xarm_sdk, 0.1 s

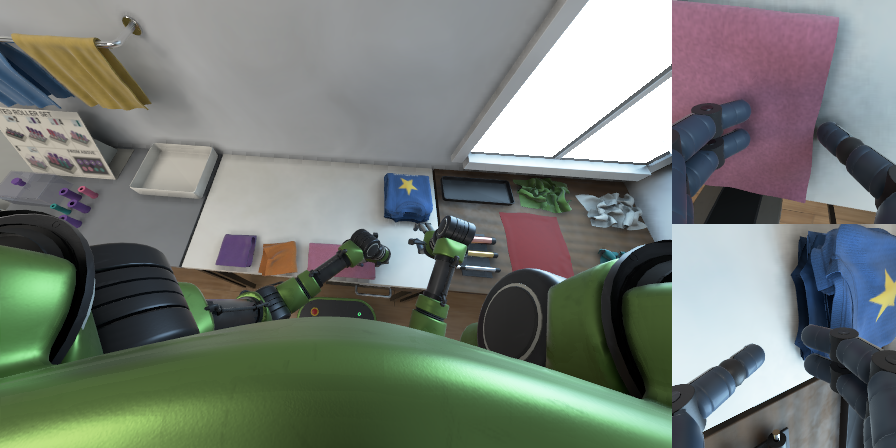R 412 -295 909, 59 9 -81, 81 -1 59, 27, tips 0 -22 146, 12 21 147, -12 21 147. L 326 -125 800, 0 10 -99, -1 -99 -10, 47, tips 0 33 145, 12 -31 146, -12 -32 147. Base. Head 3 66. Camera 91 2 1701, 41 2 -91, 5 -100 0
right.set_servo_cartesian([412.0, -294.5, 908.5, 143.8, -4.2, 92.7])
right.set_gripper_position(179)
right.move_thumb(0.0, -22.5, 145.6)
right.move_index(11.5, 20.8, 146.7)
right.move_middle(-11.5, 21.5, 146.6)
left.set_servo_cartesian([326.5, -124.5, 799.7, -174.0, -0.2, -0.7])
left.set_gripper_position(316)
left.move_thumb(0.0, 32.5, 145.0)
left.move_index(11.5, -31.3, 146.4)
left.move_middle(-11.5, -31.6, 146.7)
base.move(0.0, 0.0, 0.0)
head.move(2.8, 65.9)

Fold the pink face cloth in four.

right.set_servo_cartesian([412.4, -294.6, 908.5, 143.9, -4.2, 92.7])
right.set_gripper_position(177)
right.move_index(11.5, 20.5, 146.7)
right.move_middle(-11.5, 21.4, 146.6)
left.set_servo_cartesian([326.1, -122.9, 796.2, -172.5, 0.0, -0.7])
left.set_gripper_position(263)
left.move_thumb(0.0, 28.5, 145.0)
left.move_index(11.5, -26.3, 146.4)
left.move_middle(-11.5, -26.6, 146.7)
base.move(0.0, 0.2, 0.0)
